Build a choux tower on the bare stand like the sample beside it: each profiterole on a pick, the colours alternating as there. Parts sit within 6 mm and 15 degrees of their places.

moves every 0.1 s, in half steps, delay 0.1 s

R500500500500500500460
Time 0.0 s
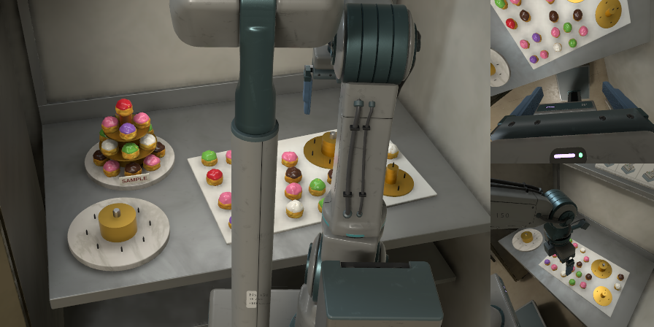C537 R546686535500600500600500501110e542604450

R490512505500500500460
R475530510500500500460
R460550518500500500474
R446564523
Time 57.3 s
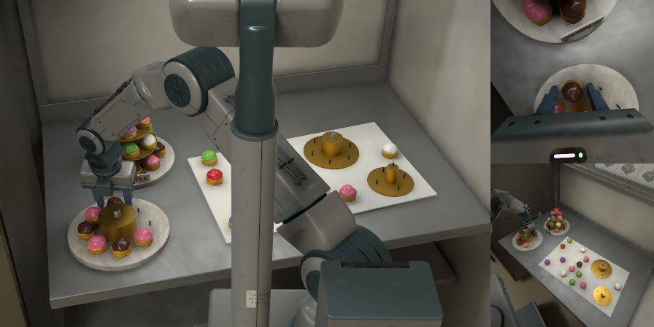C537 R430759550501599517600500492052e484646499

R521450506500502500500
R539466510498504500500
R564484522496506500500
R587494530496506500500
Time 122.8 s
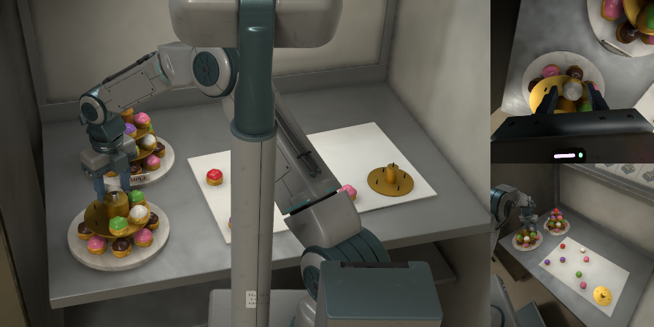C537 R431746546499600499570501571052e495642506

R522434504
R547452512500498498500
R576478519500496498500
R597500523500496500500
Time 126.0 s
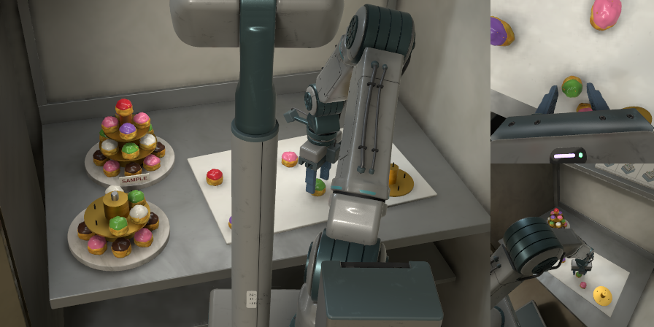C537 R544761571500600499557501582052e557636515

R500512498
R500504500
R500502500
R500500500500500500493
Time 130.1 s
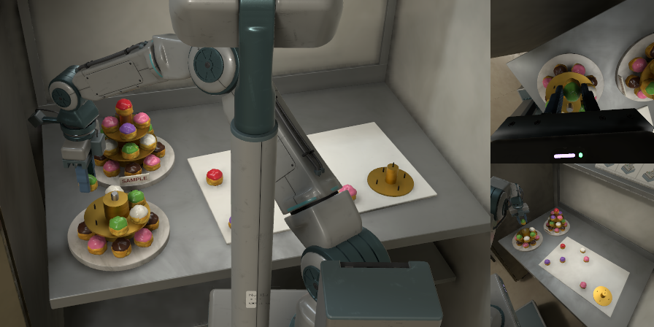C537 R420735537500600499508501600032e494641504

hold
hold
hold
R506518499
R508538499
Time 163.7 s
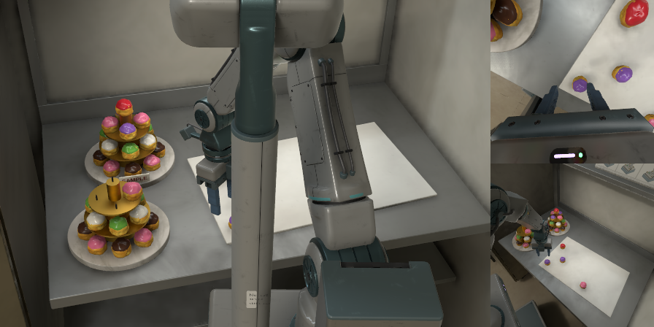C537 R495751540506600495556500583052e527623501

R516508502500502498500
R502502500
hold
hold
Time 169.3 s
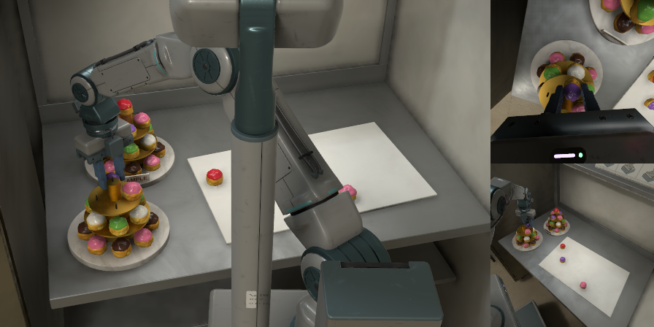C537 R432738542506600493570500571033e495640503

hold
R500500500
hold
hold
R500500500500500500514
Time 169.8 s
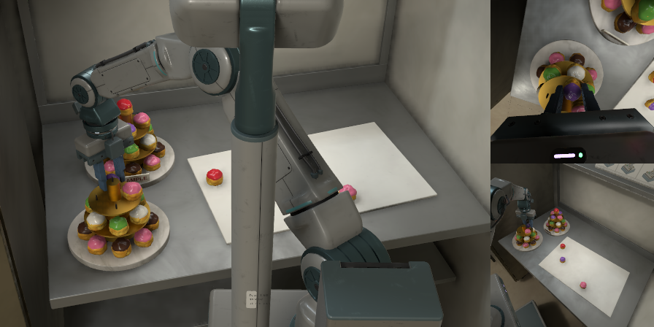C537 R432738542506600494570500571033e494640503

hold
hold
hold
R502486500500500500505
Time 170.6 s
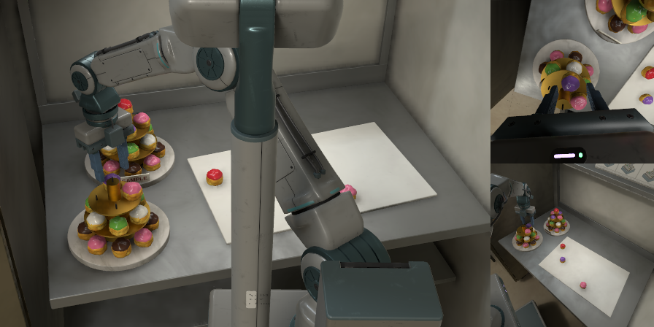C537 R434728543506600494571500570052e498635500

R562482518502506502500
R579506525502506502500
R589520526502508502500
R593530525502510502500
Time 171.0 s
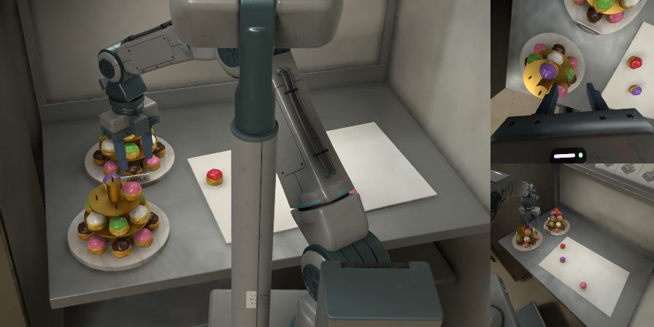C537 R450728547504600495575500567052e508629499

R591536525502510502500e547486512
R589538528502510502500
R591540527502508502500
R591540525502508502500
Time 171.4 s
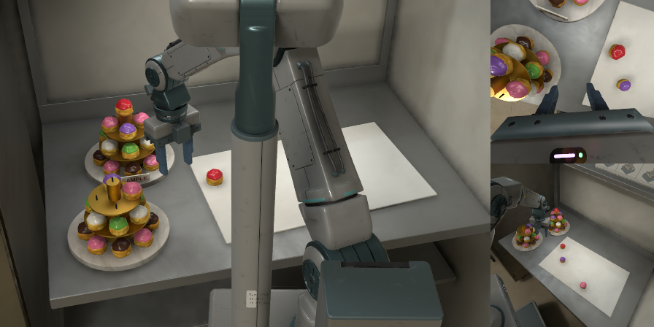C537 R470736553502600496579501561052e517626502

R591540525502510502500
R591538527502510502500
R591538527502508500500
R589538526502508500500
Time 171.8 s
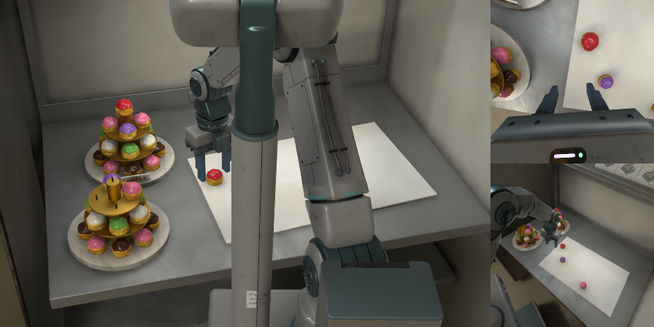C537 R490745558501600498583501555052e525626505

R585538524502508502500
R574534521502508502500
R558526517
R535514511502502500500
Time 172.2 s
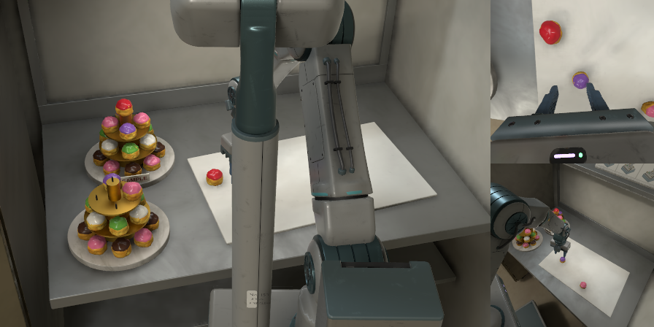C537 R506752563499600499586501551052e532629509

hold
R502500500
hold
hold
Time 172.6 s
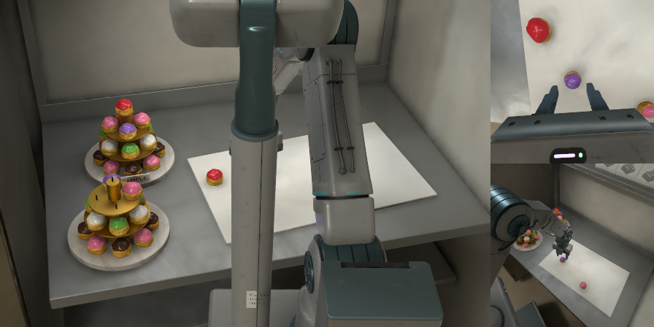C537 R508753563500600500586501551052e533629509

R500520500
R500538500
R498542500
R498534500
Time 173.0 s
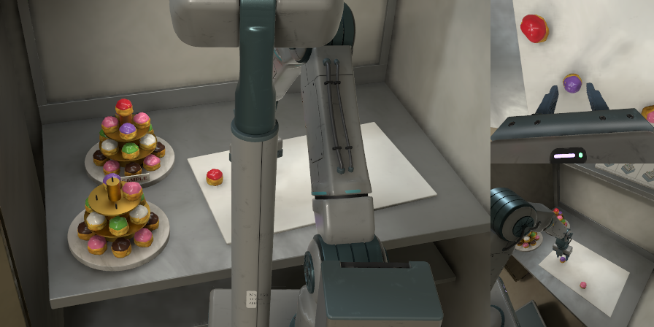C537 R508759563500600500586501551052e532632513

R500524500
R500516500
R500508500
R502504500
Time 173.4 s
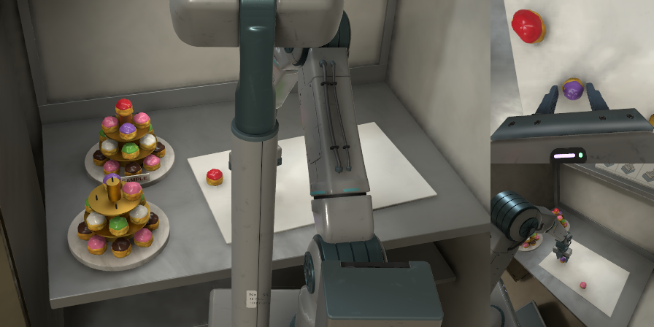C537 R508763563500600500586501551052e531634515

hold
R502500500500500500493
hold
hold
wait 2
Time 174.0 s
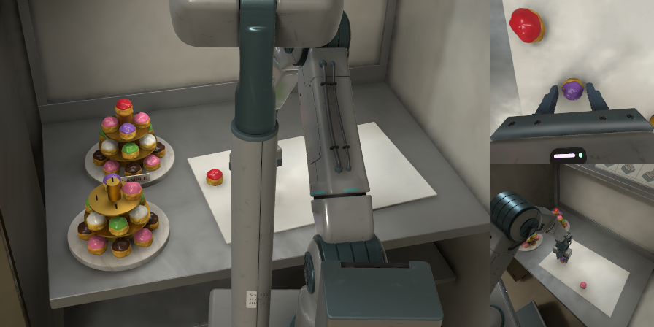C537 R508763563500600500586500551052e531634515

hold
R500500500500500500493
hold
R500500500500500500493
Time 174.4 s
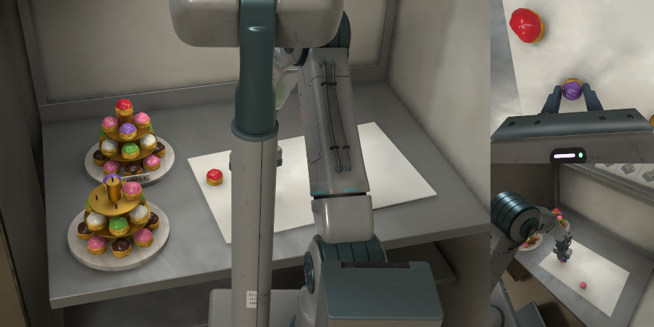C537 R508763563500600500586500551039e531634515

hold
hold
R500500500500500500493
hold
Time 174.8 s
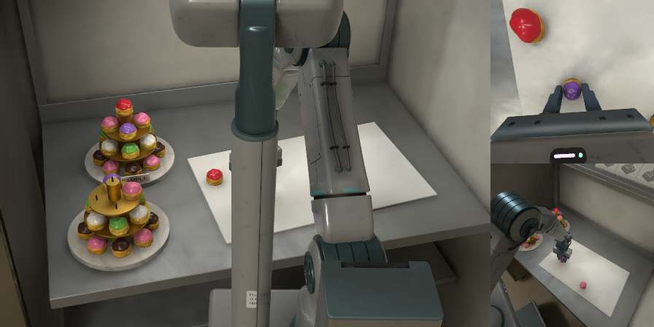C537 R508763563500600500586500551035e531634515

hold
hold
R479486490500502500500
R458472478
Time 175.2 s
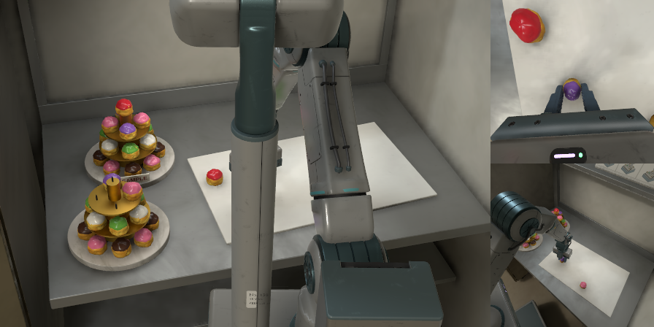C537 R506762563499600500587501550032e530634514

R438458466500504500500
R428452459500506500500
R422448457500506500500
R420448457500506500500
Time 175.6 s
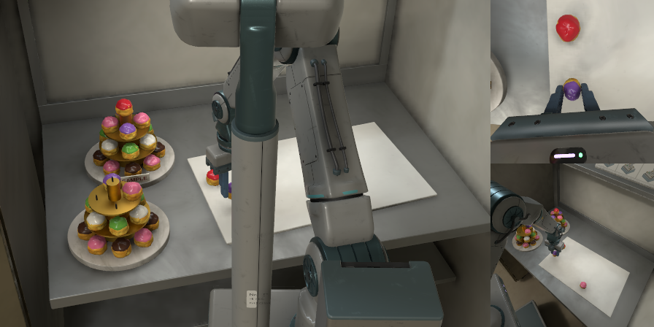C537 R489751553500600500589500547032e523627505

R422448457498506500500
R422448457498506500500
R420448457500506500500
R420448457500506500500
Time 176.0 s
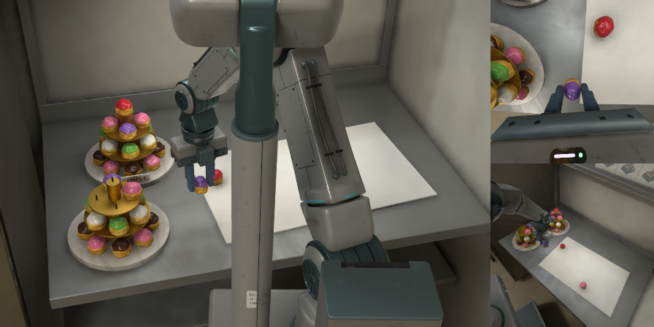C537 R471739544500600500591500542032e516623496

R422448457500506500500
R422448459500506500500
R420454457500506500500
R417460456500506502500
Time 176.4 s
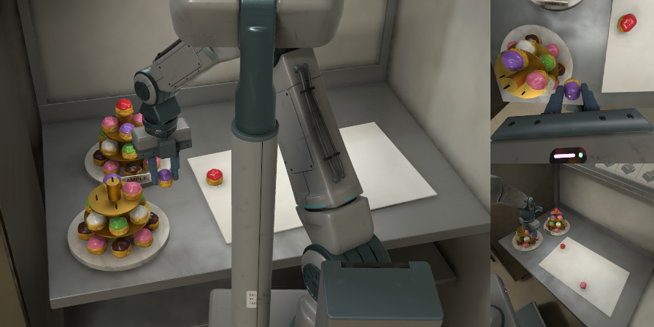C537 R456730536500600500592500538032e511620489

R415468454500504502500
R420474457500504500500
R434484466500504500500
R453490474
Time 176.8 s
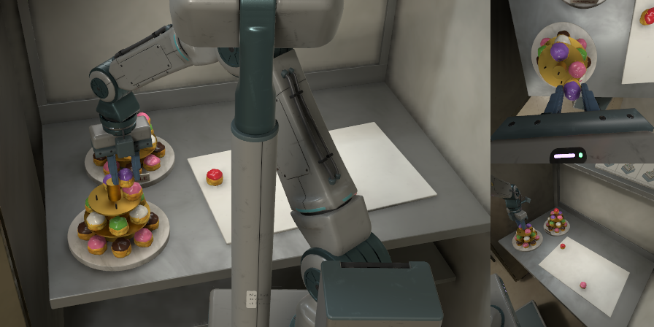C537 R438724527500600500594500535032e504622486

R477494486
hold
hold
hold
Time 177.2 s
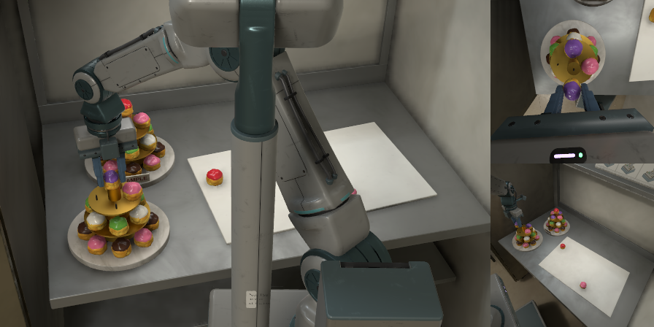C537 R436723526500600500594500535032e502622485

hold
R504518498
R503538494
R503548494
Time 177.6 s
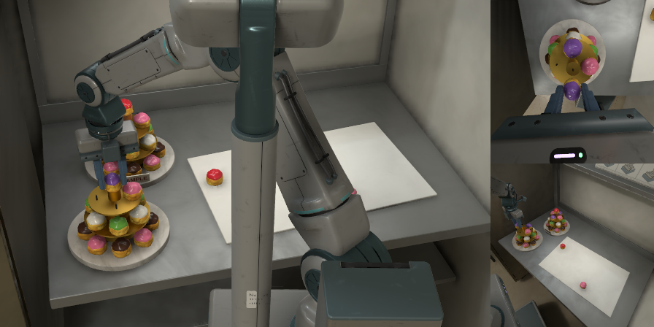C537 R436727525500600500594500535032e501623486

R504546496
R502536498
R500528498
R500520500
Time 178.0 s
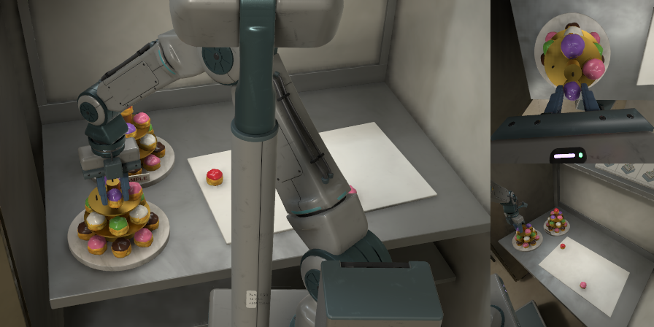C537 R437736524500600500594500535032e499626488

R500514500
R500510500
R500506500
R500502500
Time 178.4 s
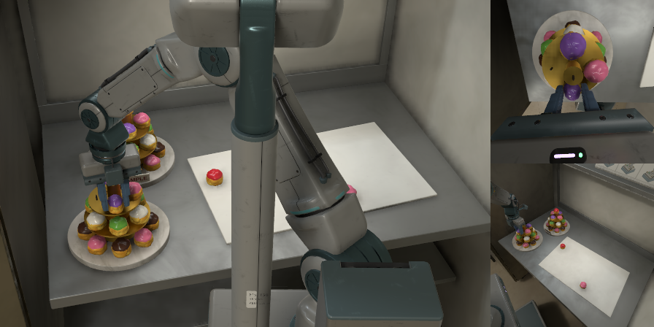C537 R437738524500600500594500535032e498627489

hold
hold
R500500500500500500515
hold
hold
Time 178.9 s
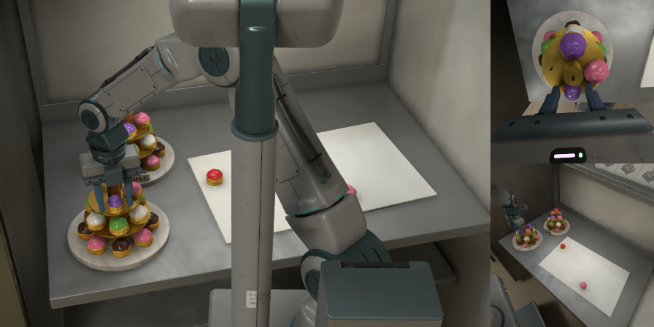C537 R436738524500600500594500535047e498627489

hold
R502486500500500500505
R502464500
R510452503
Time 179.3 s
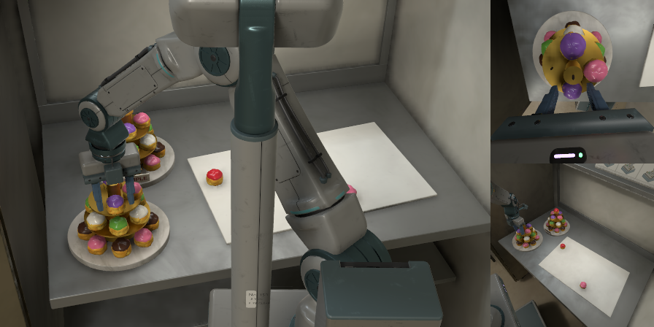C537 R437733525500600500594500535052e499625488

R525458510500498500500
R548476518500494500500
R571490525500492500500
R587502530500492500500
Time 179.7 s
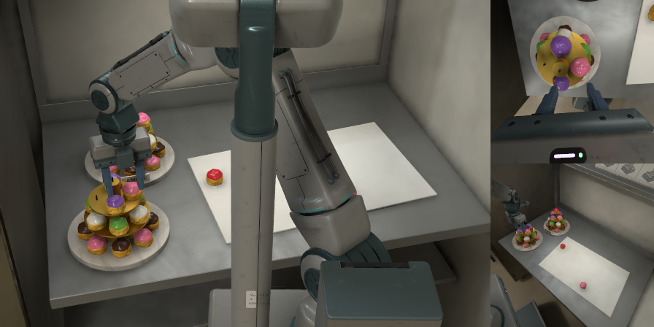C537 R446729528500600500592500539052e507621486

R593512531500490498500
R596520533500488498500
R596522533500488500500
R598520533500488500500
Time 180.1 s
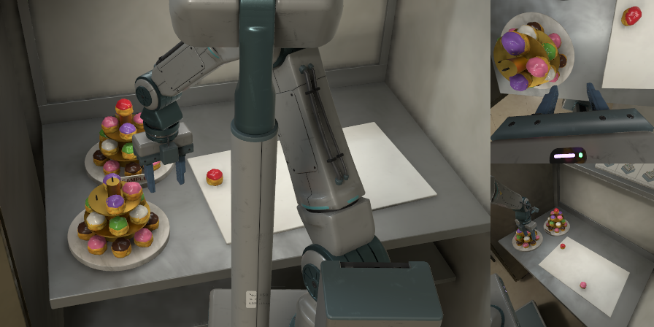C537 R467732535500600500589500546052e516618487

R596520533500488500500
R596520535500488500500
R596520535500488500500
R598520533500488498500
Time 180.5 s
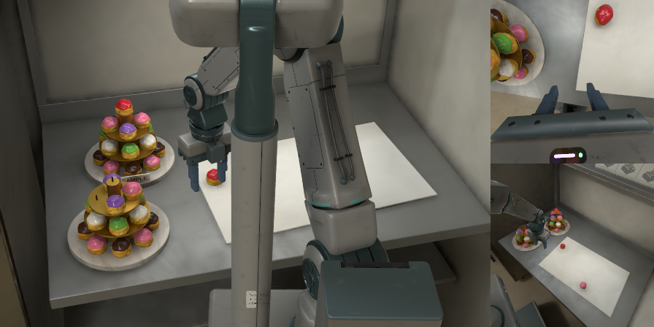C537 R488737542499600500584501554052e526617490

R596522533500486498500
R596522533500486500500
R598520535500488500500
R598518535500488500500
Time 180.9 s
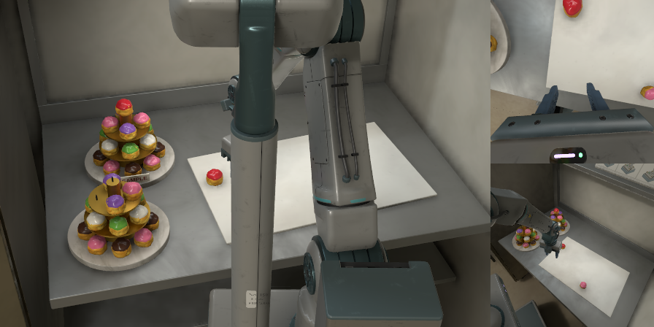C537 R510741549499600500578501562052e535618495

R594520533500488500500
R596522533500488500500
R596520535500488498500
R596520533500488498500
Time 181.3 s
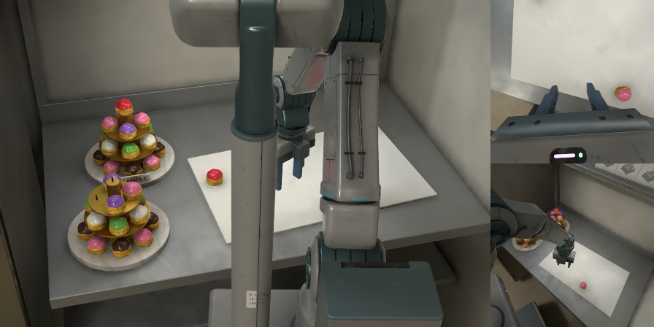C537 R533746557500600499571501570052e545621500

R596520533502490500500
R596520533502490500500
R594520533500490500500
R579518529500492500500
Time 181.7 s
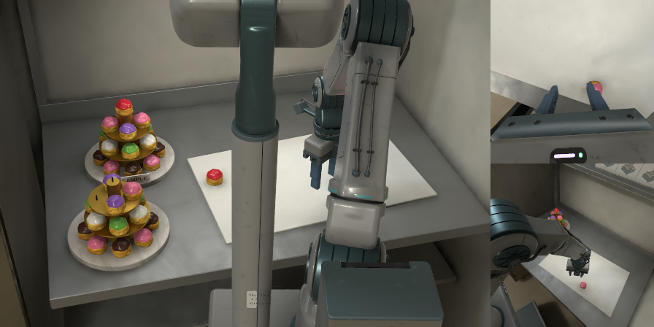C537 R551750564499600500566501575052e556626505

R560514520500494500500
R535508513
R515502507
hold
